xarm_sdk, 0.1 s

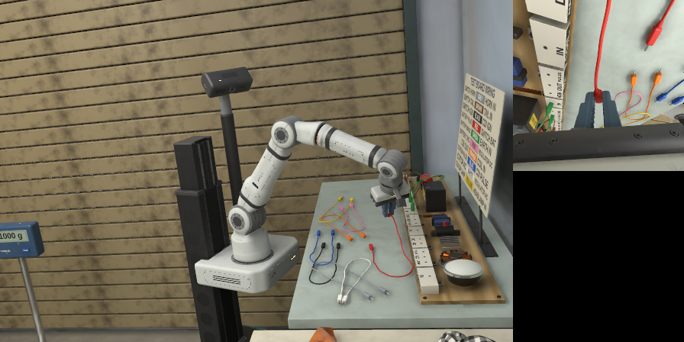R 593 36 920, -26 45 -85, -75 -65 -12, 11. Base. Camera 1146 -1566 1534, -53 81 -25, 85 51 -12
arm.set_servo_cartesian([593.3, 35.6, 920.3, -172.3, 30.6, -45.4])
arm.set_gripper_position(84)
base.move(0.0, 0.0, 0.0)

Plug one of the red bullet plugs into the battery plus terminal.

arm.set_servo_cartesian([585.6, 86.4, 944.6, -166.8, 17.7, -34.6])
arm.set_gripper_position(0)
base.move(0.2, 0.0, 0.0)
